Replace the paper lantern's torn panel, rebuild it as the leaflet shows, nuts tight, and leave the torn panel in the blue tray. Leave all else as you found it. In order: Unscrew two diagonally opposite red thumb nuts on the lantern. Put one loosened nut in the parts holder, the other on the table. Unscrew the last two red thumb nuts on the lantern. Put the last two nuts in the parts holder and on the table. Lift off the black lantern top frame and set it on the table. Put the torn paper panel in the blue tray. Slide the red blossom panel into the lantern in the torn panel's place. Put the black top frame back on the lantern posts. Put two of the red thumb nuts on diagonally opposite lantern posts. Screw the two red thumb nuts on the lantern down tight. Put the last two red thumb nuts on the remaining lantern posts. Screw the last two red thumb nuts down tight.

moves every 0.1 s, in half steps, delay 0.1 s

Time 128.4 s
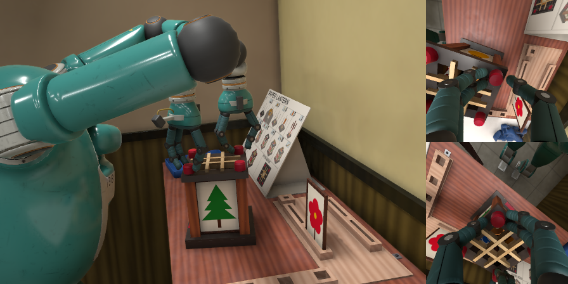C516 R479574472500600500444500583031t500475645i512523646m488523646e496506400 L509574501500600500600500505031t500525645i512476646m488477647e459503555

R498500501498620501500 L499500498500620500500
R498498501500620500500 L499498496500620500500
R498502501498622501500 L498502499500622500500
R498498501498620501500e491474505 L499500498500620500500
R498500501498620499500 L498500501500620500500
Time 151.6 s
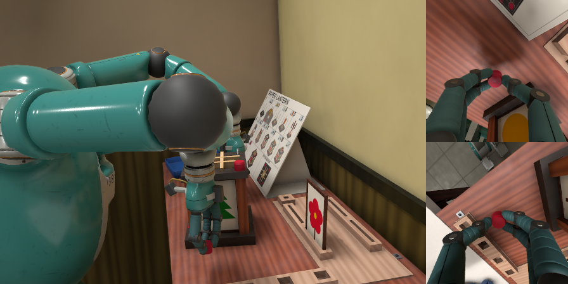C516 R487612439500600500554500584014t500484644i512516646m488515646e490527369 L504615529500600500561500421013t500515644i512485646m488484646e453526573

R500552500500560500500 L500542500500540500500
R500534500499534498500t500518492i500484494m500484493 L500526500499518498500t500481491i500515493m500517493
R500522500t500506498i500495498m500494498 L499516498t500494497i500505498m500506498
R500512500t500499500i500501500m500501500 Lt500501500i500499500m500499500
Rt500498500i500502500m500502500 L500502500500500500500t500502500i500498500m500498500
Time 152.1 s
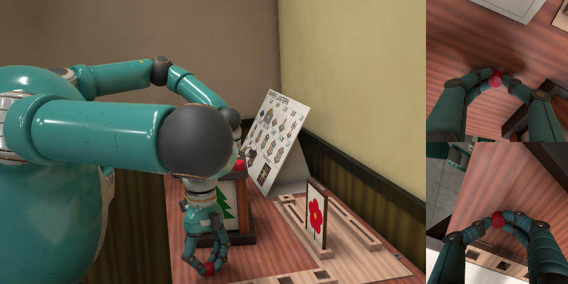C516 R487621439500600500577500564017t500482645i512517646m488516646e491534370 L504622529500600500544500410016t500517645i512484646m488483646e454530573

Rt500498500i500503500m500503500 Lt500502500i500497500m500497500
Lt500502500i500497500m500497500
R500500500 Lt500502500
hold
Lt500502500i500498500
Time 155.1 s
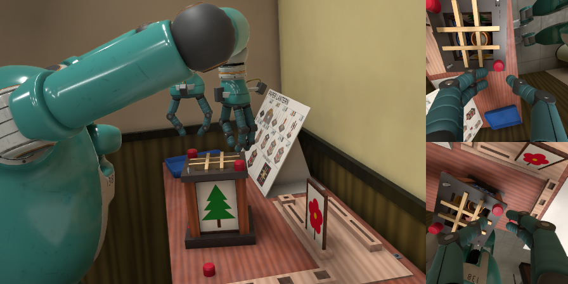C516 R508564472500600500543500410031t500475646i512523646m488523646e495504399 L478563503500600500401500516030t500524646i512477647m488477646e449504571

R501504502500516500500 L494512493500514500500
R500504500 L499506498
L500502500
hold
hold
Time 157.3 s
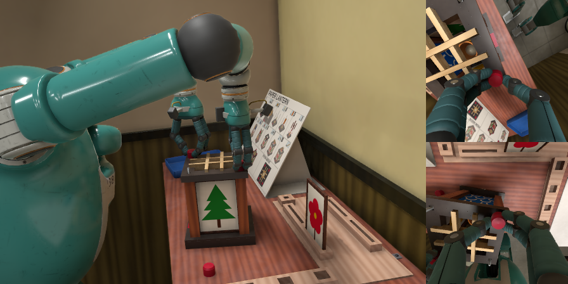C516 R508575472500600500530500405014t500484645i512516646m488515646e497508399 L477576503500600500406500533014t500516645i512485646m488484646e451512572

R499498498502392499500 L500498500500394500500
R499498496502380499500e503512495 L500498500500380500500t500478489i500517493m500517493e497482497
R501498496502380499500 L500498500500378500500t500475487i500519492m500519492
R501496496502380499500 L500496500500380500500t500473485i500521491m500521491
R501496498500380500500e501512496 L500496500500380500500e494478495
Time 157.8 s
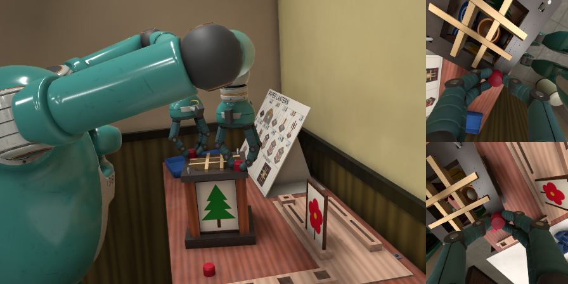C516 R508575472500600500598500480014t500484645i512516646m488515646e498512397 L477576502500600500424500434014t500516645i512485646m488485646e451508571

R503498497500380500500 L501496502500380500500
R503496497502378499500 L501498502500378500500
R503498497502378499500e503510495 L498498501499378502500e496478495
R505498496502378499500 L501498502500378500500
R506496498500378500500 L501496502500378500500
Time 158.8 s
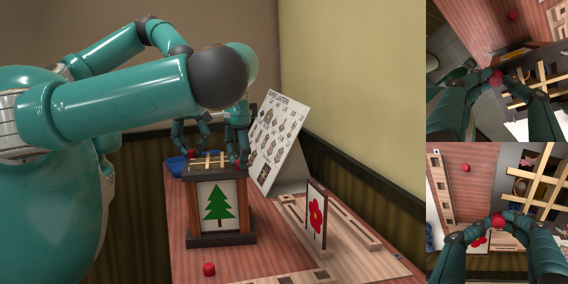C516 R509575471500600500455500589014t500484645i512516646m488515646e499518397 L478575502500600500598500481013t500516645i512485646m488485646e449497567

R501498502500378500500 L499496504500380500500
R499496502502378499500 L497496505500378500500
R499496502502378499500e501504502 L497496503500378500500e491472490
R499496502499378498500t500521490i500484494m500484494 L499496502500378500500t500479490i500515494m500515494
R497496503499378498500t500507497i500494498m500494498 L497496503502378499500t500493497i500505498m500505498
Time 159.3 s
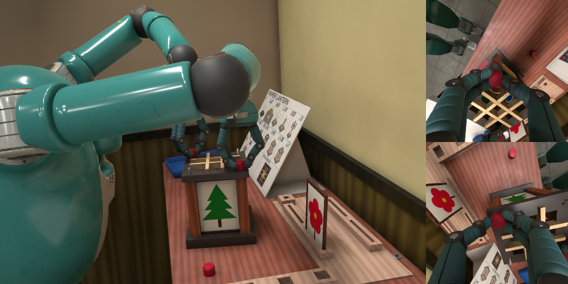C516 R509575472500600500400500499014t500484645i512516646m488515646e499521398 L478575503499600499560501580014t500516645i512485646m488485646e447490565

R497496503502382499500t500499500i500501500m500501500 L497496503502382499500t500501500i500499500m500499500
R496498501502402499500t500498500i500502500m500502500e500502500 L499496502499406498500t500502500i500498500m500499500e492474486
R498498501500430500500t500498500i500503500m500503500 L499498502499436498500t500503500i500498500m500498500
R498498501500486500500t500497500i500504500m500504500 L500498500500488500500t500504500i500497500m500497500
R500498500500542500500t500495500i500505500m500507500 L500498500501542502500t500506500i500494500m500495500
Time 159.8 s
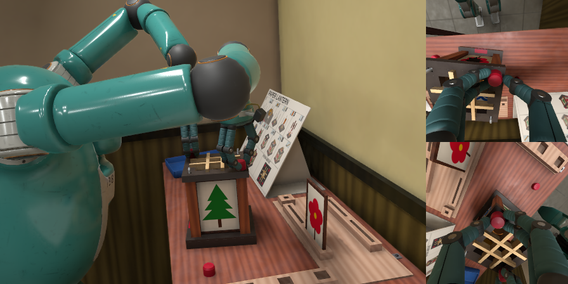C516 R509574472500600500424500435022t500480646i512520647m488518647e499522398 L478575503500600500496500600021t500519645i512481647m488481647e445486562

R501498498500586500500t500495500m500505500 L502498499500586500500i500494500m500494500
R501496498498610501500t500497500e499488498 L502496499500610500500i500496500m500496500
R501496498498620501500 L500496500500620500500i500499500m500499500
R501496498500622500500 L500498500500622500500e505522511
R499498496500622500500 L499498498500622500500
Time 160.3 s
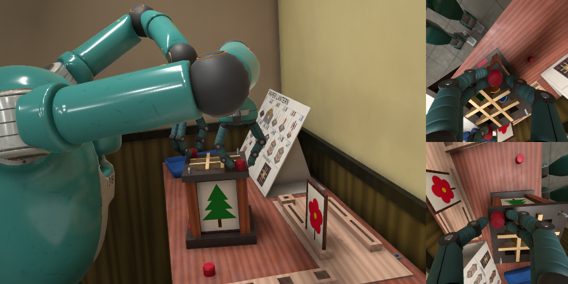C516 R509574472500600500403500525031t500475646i512523647m488523647e499520397 L478574503500600500580500560031t500524645i512476647m488476647e447492566

R499498496498620501500 L501498498500620500500
R498502499499622502500e500488500 L501502498500620500500
R498500501500622500500 L499500498500622500500e506518507
R498498499500620500500 L498500499500620500500
R498498499498620501500 L499498496500622500500
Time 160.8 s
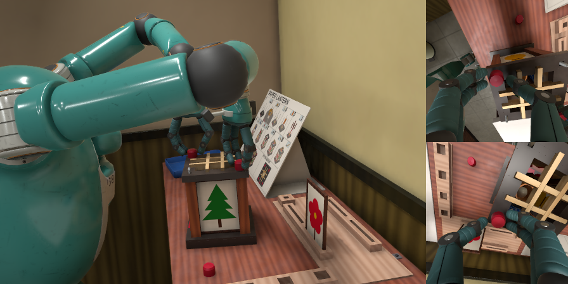C516 R509573471500600500480500598031t500475646i512523647m488523647e498517397 L478574502500600500589500455031t500524645i512476647m488476647e449498568

R498500499498622501500 L499500498500622500500
R498500501500622500500e498484501 L499500498500622500500e504516505
R499500502500622500500 L498500501500622500500
R498498501500622500500 L498500499500622500500
R500500500500622500500e497484503 L498500499500622500500
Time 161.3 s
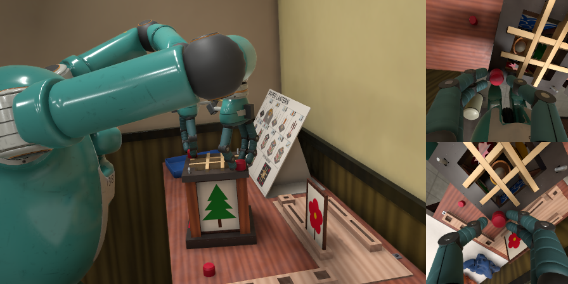C516 R508574471500600500579500561031t500475646i512523647m488523647e498514397 L478574502500600500498500400031t500524645i512476647m488476647e450504570

R501500502500622500500 L498500501500622500500
R499500502499622502500 L498500501500620500500e500514508
R499498502499622502500 L496500501500622500500
R501500502500622500500 L499500502500622500500
R502502501499620498500t500505500i500496500m500496500e495482504 L499502502500620500500t500496500i500505500m500504500e502516506
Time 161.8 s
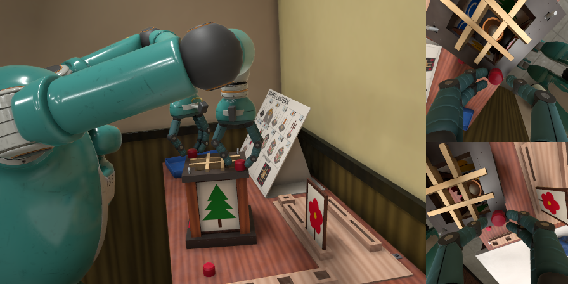C516 R508574472500600500589500455031t500475646i512523647m488523647e497510398 L477574502500600500409500459031t500524645i512476647m488476647e451509571

R502502501498620501500i500495500m500495500 L501502502500620500500t500495500i500506500m500505500
R501502502498618501500t500505500i500495500m500495500 L501502502500618500500m500505500
R500504500498600501500t500505500i500495500m500495500 L501504502500598500500t500495500i500506500m500505500
R502502499500576500500t500501500i500495500m500495500e496486501 L500504500500574500500t500495500i500501499m500505500e501508502
R502502499500542500500i500499500m500495500 L500502500500542500500t500495500i500501499m500505500
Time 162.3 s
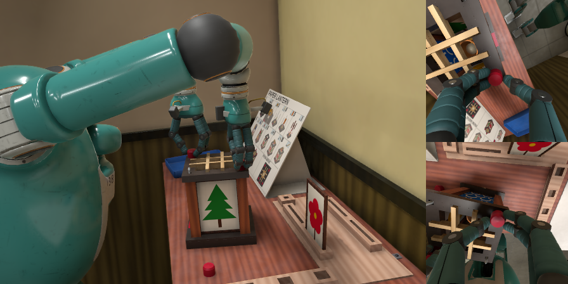C516 R509574472500600500515500401019t500481646i512517647m488517647e496506399 L477575503500600500413500550019t500518646i512481647m488483647e451513573

Rm500495500 L498502499501516502500t500496498i500507498m500503499
R500502500500502500500t500506498i500496499m500497499 Lt500486494i500515495m500510496
Rt500517493i500487495m500490495 L499500498500500500500t500478489i500522492m500518492
R500500500500496500500t500522490i500483493m500486493 L498500501500496500500t500474486i500524490m500521491
R500498500500472500500m500486494 L498500501500472500500t500474486
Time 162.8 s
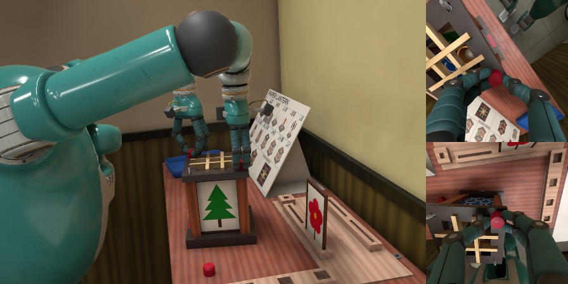C516 R509575472500600500509500400015t500482645i512515646m488513646e496506399 L477575503500600500416500555014t500515645i512483646m488485646e451513572

R499498498502444499500t500520491i500485494 L498498501500442500500
R499498498502412499500 L498498501500410500500
R501496498502390499500 L498498499500390500500e497480497
R501496498502382499500t500522490i500483493m500485494e503510497 L498498499501380502500
R501498498502380499500t500525488i500481492m500483493 L498498499501376502500
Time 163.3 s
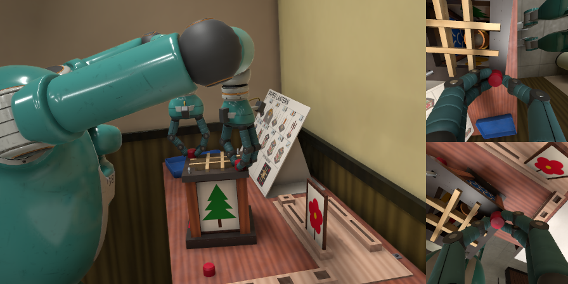C516 R509575472500600500579500438014t500482645i512514646m488513646e497510398 L477575502500600500403500477014t500515645i512483646m488485646e451510572

R502496499502378499500t500527486i500479491m500481492 L498498499501376502500
R504496499502378499500m500482492e501512498 L498498499500378500500e496478493
R504496499502380499500i500480491 L498498499500378500500
R502496499499380498500t500528486 L498498499500378500500
R504498499499378498500 L500498500499378502500e496478493
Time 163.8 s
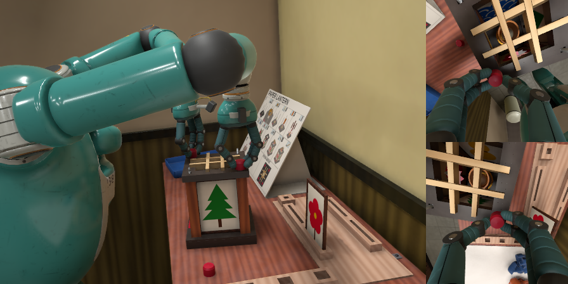C516 R509575472500600500590500544013t500483645i512514646m488512646e498514398 L477575502501600500478500402014t500515645i512484646m488485646e451506570

R502496501500378500500 L500498500499376502500
R502496501502378499500e502508499 L500498500500376500500
R502496501502380499500 L500498500500378500500
R501496502500378500500 L500498500500378500500e494478495
R501496502500376500500 L501498502498376501500
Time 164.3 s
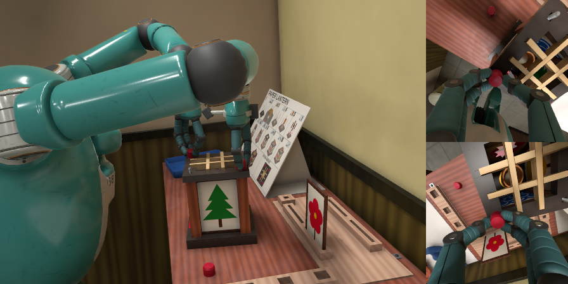C516 R510575472500600500500500600013t500483645i512514646m488513646e499517398 L478575502500600500578500438014t500515645i512484646m488485646e450500568

R501496502500376500500e501506502 L501498502499376498500
R499496502502380499500 L501498502499378498500
R499496502501380498500 L501498502500380500500e493472490
R498496501499378498500 L501498502500378500500
R496496501500378500500e501504502 L501498502499378498500
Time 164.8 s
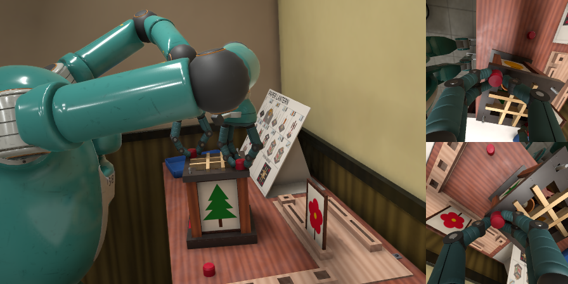C516 R510575472500600500410500543013t500483645i512514646m488513646e499520398 L478575502499600500590501544014t500515645i512484646m488485646e448494566

R496496501500378500500t500521491i500484494m500486494 L501498502499378498500t500480490i500516494m500515494
R496496499502378499500t500507497i500494498m500495498 L499498502499378498500t500493497i500506498m500505498
R496496499502382499500t500499500i500501500m500501500e500506500 L499498502502382499500t500501500i500499500m500499500
R496496499500400500500t500498500i500502500m500502500 L499498504502400499500t500502500i500498500m500498500
R498498501500430500500t500498500i500503500m500503500 L501498502500428500500t500503500i500498500m500497500
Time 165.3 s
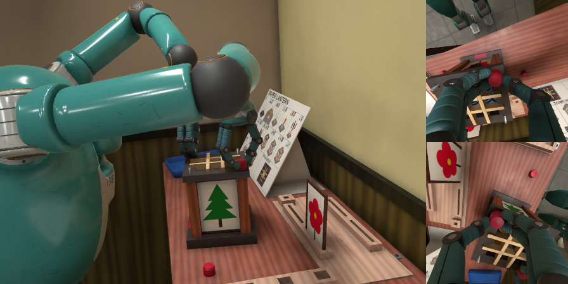C516 R509574472500600500418500443018t500480646i512516647m488514646e499522398 L478575503500600500506500600018t500517645i512481647m488483646e446488563

R498498501500486500500t500498499i500504500m500504500 L501500502500484500500t500504500i500497500m500497500
R500498500500540500500t500495499i500507500m500509500 L502498499500540500500t500506500i500495500m500495500e502504501
R502498499500584500500t500495499e499488498 L502498499500584500500i500495499m500495500
R504498499498610501500t500497500 L499496498500610500500i500497499
R503492497498620501500t500500501 L499494498500620500500i500499500
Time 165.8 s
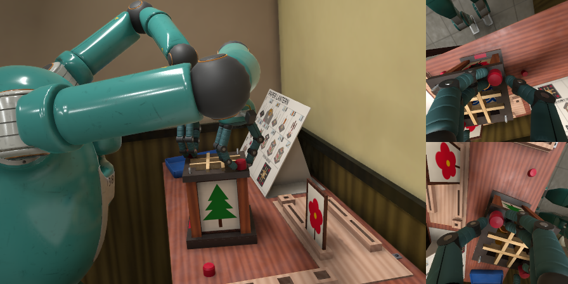C516 R509574472500600500402500481032t500474645i512523647m488523646e499520398 L478574503500600500545500589030t500524645i512476646m488477646e446490564

R503498495500620500500 L498498499500620500500i500501500
R501498498500622500500e496486495 L499498498500622500500
R499500498498622501500 L499500498500622500500i500501500
R499500498498622501500 L501500498500622500500e506518507
R499502498500620500500 L499502498500620500500
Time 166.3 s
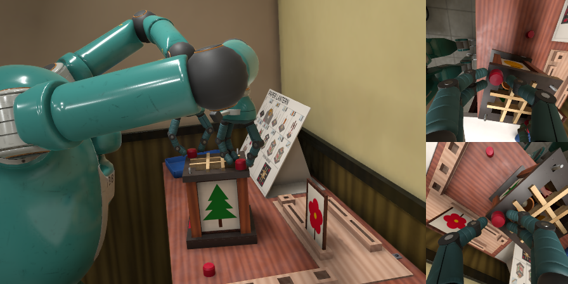C516 R509574472500600500440500580031t500475646i512524647m488524646e499518398 L478574502500600500600500498031t500524645i512476646m488476646e448496567

R498498499500620500500e497484497 L499500498500620500500
R498498499500622500500 L499498498500620500500
R498498501498622501500 L499498498500620500500
R498500501499620502500e499486502 L498500499500620500500e506518505
R499500502500620500500 L498500499500622500500
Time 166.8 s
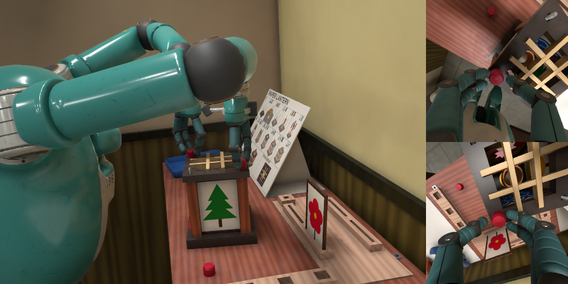C516 R509573472500600500546500589031t500475646i512524647m488524646e498514398 L478574502500600500543500409031t500524645i512476646m488476646e450502569

R498500501500622500500 L498500499500622500500
R498498501500622500500 L498500499500622500500e504518505
R499500502500622500500 L498500501500622500500
R499500502498622501500e495482506 L498500501500622500500
R501500502498622501500 L497502503500622500500
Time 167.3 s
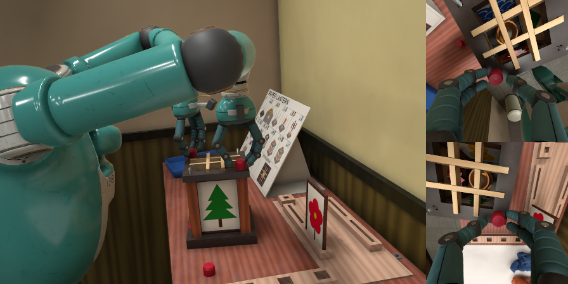C516 R509574472500600500600500498031t500475646i512524647m488524646e497511398 L477574502500600500437500422031t500524645i512476646m488476646e451507571

R501500502500622500500 L499500502500622500500
R501504502500620500500t500505500i500496500m500497501e497484503 L499502502500620500500t500497500i500503500m500504500e502514506
R502502501500620500500t500506500i500495500m500496501 L500502500500620500500t500496500i500504500
R502502501500618500500t500506500i500495500m500495500 L501502502500616500500i500504500m500504500
R500502500500600500500t500506500i500495500m500494500 L501504502500600500500t500496500i500504500m500504500
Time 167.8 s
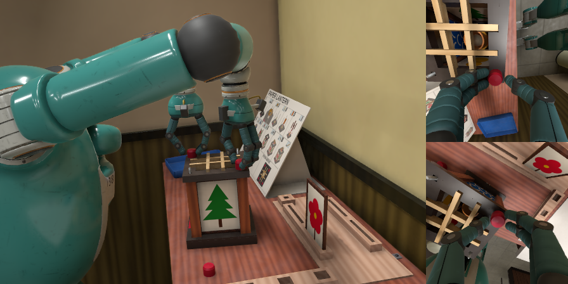C516 R509574473500600500542500409023t500480646i512520647m488520647e497507399 L477575502500600500402500522024t500521645i512480646m488480646e452512572

R500504500498574501500t500506500i500495500m500494500e497488503 L500504500500576500500t500496500i500504500m500504500
R502502499498542501500t500501500i500499500m500494500 L500502500500542500500i500504500m500501500
Rt500500499i500501500m500494500 L500500500500514500500t500496500i500499500m500499500
R501502498500502500500t500513495i500491497m500492497 Lt500492497i500507498m500507498
Rt500524489i500483493m500485493 Lt500482492i500515494m500516494
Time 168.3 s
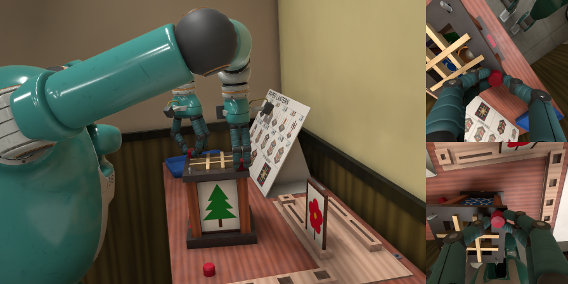C516 R509574473500600500508500400018t500481646i512518647m488515647e496505400 L477575503500600500416500555019t500517645i512481647m488481646e452514572

R500502500500496500500t500531483i500478490m500480489 L500500500500494500500t500475486i500523490m500523490
R500500500500472500500t500530484i500479491m500480490 L500500500500472500500i500521491m500521491e499490496
R499498498502444499500 L499500498501444502500t500480491i500517494m500518494
R501498498502412499500 L499500498500414500500t500483493i500515495m500515495
R501498498502390499500 L499500498500392500500e498482494
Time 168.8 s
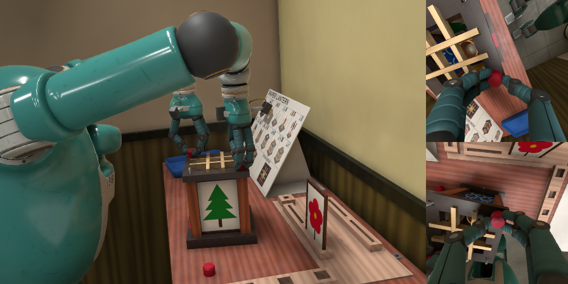C516 R509574472500600500544500410014t500484645i512516646m488514646e497507399 L477575502500600500402500520016t500516644i512483646m488483646e452513572

R503498497500380500500 L501500498500380500500
R503498497502378499500e503510497 L501500498500378500500t500481491i500516494m500517494
R504498499502378499500 L501500498500378500500t500478489i500518493m500518493
R504498499502378499500 L502500499500378500500t500482492i500514495m500515495e496480495
R504498501500380500500 L502500499500380500500t500481491i500515494m500516494
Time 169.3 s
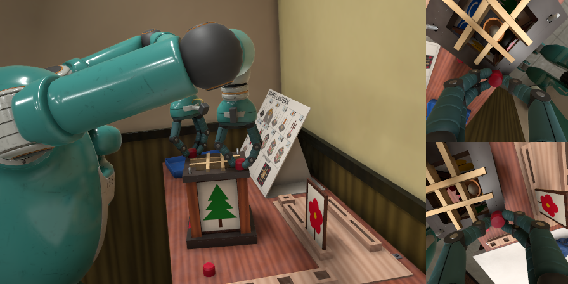C516 R509574472500600500600500500014t500484645i512516646m488513646e498511398 L477575502500600500439500421016t500516645i512483646m488483646e451508570

R504498501500378500500 L502500499500378500500t500482491
R505498503500378500500e502512501 L502500501500378500500t500481491e496480495
R505498503502378499500 L502500501500378500500
R503496503502378499500 L502500501500378500500t500478490i500517493m500518493
R501496504500378500500 L502500501500378500500t500476488i500519492m500520492e494478495
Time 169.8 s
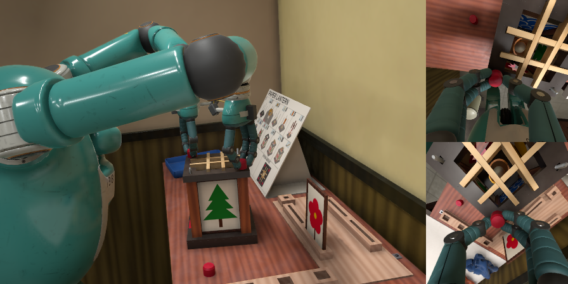C516 R510574472501600501543499590014t500484645i512516646m488513646e498515397 L478575502500600500545500411016t500516645i512484646m488483646e451503569

R501496504500380500500 L501500504499378498500t500477488
R499496504500378500500e502506506 L501500504499378498500t500482492i500514495m500515494
R499496504500378500500 L501500504500378500500t500481491i500515494m500516494
R497496505500376500500 L501500504500378500500t500482492i500514495m500515494e493476492
R497498503502378499500 L499500502500378500500
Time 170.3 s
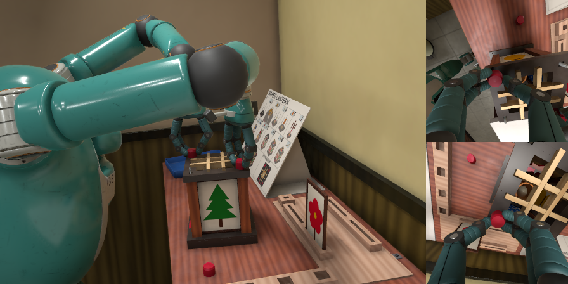C516 R510574472500600500438500578014t500484645i512516646m488513646e499519398 L478575502500600500600500501016t500516645i512484646m488483646e449497567

R497496503502378499500e502504501 L499500504499378498500t500480490i500516494m500517493
R495496504500378500500 L499500504500378500500t500477488i500518492m500520492e493478492
R494496502499378498500t500522489i500483493m500486494 L499500502500378500500t500484493i500513495m500514495
R494496502502378499500t500508497i500494498m500495498 L499500502502378499500t500495499i500504499m500505499
R496498501502382499500t500499500i500501500m500501500 L499500502502382499500t500501500i500499500m500499500e494474485
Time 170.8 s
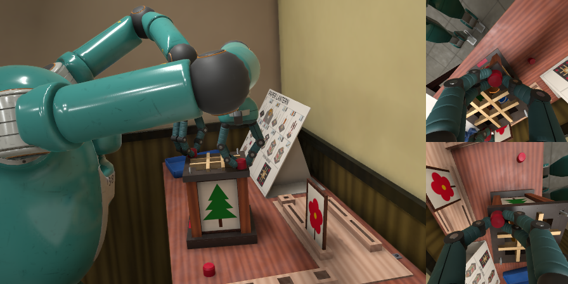C516 R510574473500600500402500479015t500483645i512517646m488514646e499521399 L478575503500600500543500590016t500516645i512483646m488482646e447491565

R496498501502400499500t500498500i500502500m500502500 L499500502500400500500t500502500i500498500m500498500
R498498501500428500500t500497500i500503500m500503500 L499500502499430498500t500503500i500497500m500497500
R498498501500484500500t500497500i500504500m500504500 L501500502500486500500t500504500i500497500m500497500
R500498500500542500500t500495499i500506500m500507500e500490500 L500498500500542500500t500505500i500496500m500496500
R504498499498586501500i500504500m500506500 L501498498500586500500t500505501i500496500
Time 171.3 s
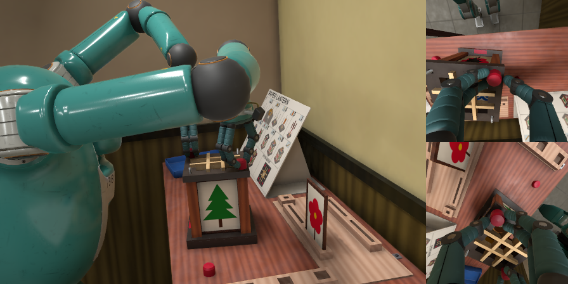C516 R509574473500600501417500444025t500478646i512522646m488519646e500522398 L478575503500600500507500600026t500521645i512478647m488478647e446489564

R505498496498610501500i500502500m500505500 L501496498500610500500m500499500e507520508
R503496497500618500500t500499500 L502496499500618500500t500502500i500499500
R501496498500622500500 L501496498500622500500t500501500
R501500498498622501500e498486499 L501500498500622500500
R501500498498622501500 L501500498500622500500
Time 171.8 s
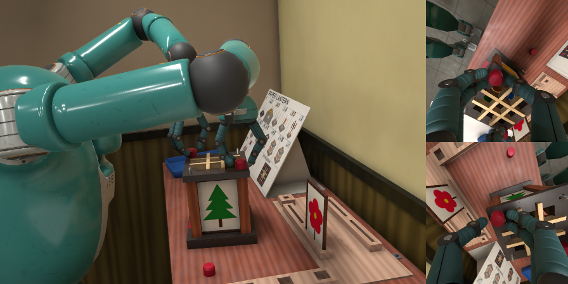C516 R510573472500600500411500546032t500475645i512524647m488523646e499519398 L478574502500600500591500541031t500524645i512476647m488477647e448495567

R499500498498622501500 L499500498500620500500e506518505
R498500499500622500500 L499500498500622500500
R498498499500620500500e497486497 L499498498500622500500
R498502499501620502500 L499502496500620500500
R498500501500620500500 L499500498500620500500
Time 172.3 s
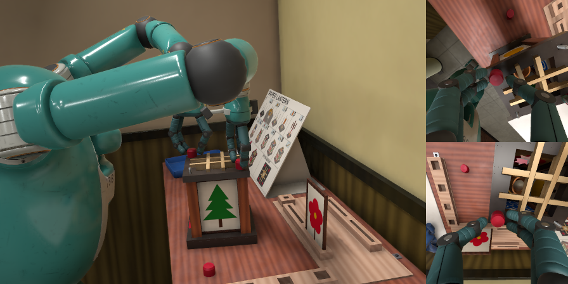C516 R509573472500600500503500600032t500475645i512524647m488523646e498516398 L478574502500600500577500436031t500525646i512476647m488477647e450501569

R498500501498622501500e498484501 L498500499500622500500e506516505
R496500501498620501500 L498500499500620500500
R498500501500622500500 L498500499500622500500
R499498502500622500500e496484501 L498498501500622500500e502516506
R499500502501622502500 L498500501500622500500
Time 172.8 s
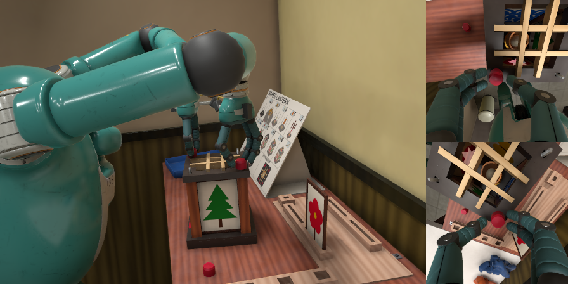C516 R509573472500600500591500541032t500475645i512524647m488523646e498512398 L478574502500600500476500403031t500525646i512476647m488477647e451506570

R501498502500622500500 L498500501500622500500
R500502500498622501500e497484503 L498502501500620500500e502518506
R501500502498622501500 L498500501500622500500
R501500502500620500500t500503500i500496500m500497500 L499502502500620500500t500496500i500504500m500504500
R501504502500620500500t500504500i500495500m500496500e495484504 L499504502500620500500t500495500i500505500m500505500e501516504
